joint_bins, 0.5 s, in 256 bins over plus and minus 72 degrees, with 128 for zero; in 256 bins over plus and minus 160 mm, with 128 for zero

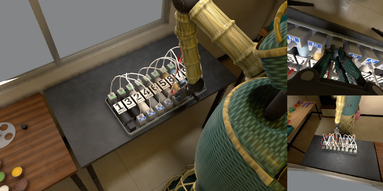R joints 119 -11 0 137 0 40 15, 515 -188 110, 38 -2 -93, 7 100 1, 13. Torso joints 827. Base. Camera 13 515 1295, 44 -37 -82, -62 -78 2

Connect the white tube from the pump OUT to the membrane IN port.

127 130 129 127 130 128 125 69 129 128 128 128
